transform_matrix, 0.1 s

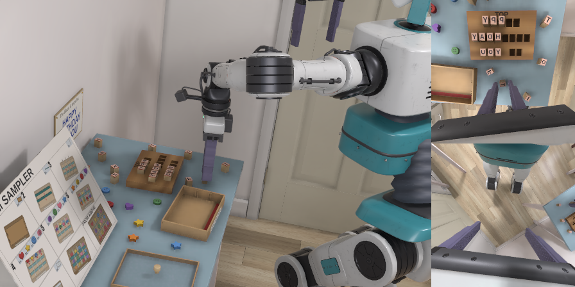R 372 20 294, 0 0 -100, 0 100 0, 128. L 243 444 30, 0 0 -100, 82 -58 0, 29. Base. Camera -838 1317 817, 69 -57 -45, -58 -80 12
right matrix: -1.000 0.000 0.000 0.372 0.000 1.000 0.001 0.020 0.000 0.001 -1.000 0.294; gripper: 0.128
left matrix: 0.579 0.815 -0.004 0.243 0.815 -0.579 0.000 0.444 -0.002 -0.004 -1.000 0.030; gripper: 0.029
base: 0.000 0.000 0.000

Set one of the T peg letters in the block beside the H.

left matrix: 0.579 0.815 -0.004 0.243 0.815 -0.579 0.001 0.444 -0.002 -0.004 -1.000 0.026; gripper: 0.000
